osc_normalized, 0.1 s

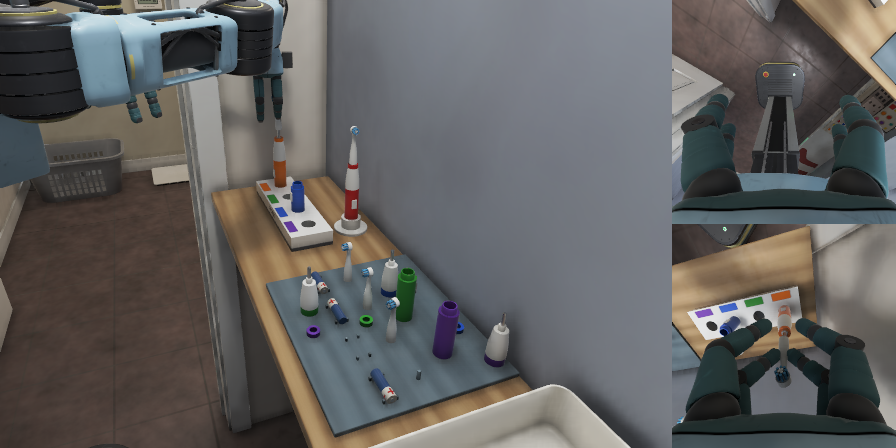R 596 -77 203, 0 0 -100, 72 69 -1, 23, tips 19 -20 131, 19 20 132, -19 10 129, -19 -11 129. L 283 -34 278, 0 0 -100, 0 -100 0, 112, tips 19 66 131, 19 -66 131, -19 -66 131, -19 66 131. Base. Camera -175 -763 494, 73 48 -48, 56 -83 2

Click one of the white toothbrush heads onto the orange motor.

[-0.001, -0.001, -0.031, 0.000, 0.000, 0.000, 0.59, 0.000, 0.000, 0.000, 0.000, 0.000, 0.000, 0.000, 0.000, 0.000, 0.000, 0.000, 0.000, 0.000, 0.000, 0.000, 0.000, 0.000, 0.000, -1.00, 0.000, 0.000, 0.000, 0.000, 0.000, 0.000, 0.000, 0.000, 0.000, 0.000, 0.000, 0.000, 0.000, 0.000, 0.000]
